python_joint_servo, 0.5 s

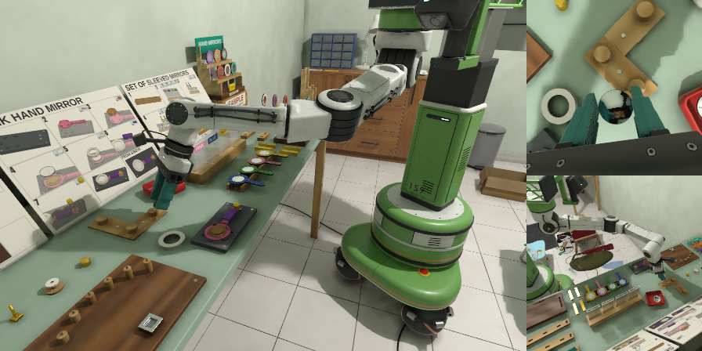R joints -20 80 80 61 -59 -71 142, 1029 -143 61, 47 -3 -88, -7 -100 0, 43. Torso joints 304. Camera 1195 528 456, -52 -72 -46, -81 59 -1
arm.servo_j([-0.355, 1.393, 1.394, 1.070, -1.034, -1.246, 2.480])
arm.gripper.move(0.043)
torso.move(0.304)

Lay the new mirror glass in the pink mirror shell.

arm.servo_j([-0.557, 1.395, 1.439, 1.345, -0.940, -1.434, 2.041])
arm.gripper.move(0.039)
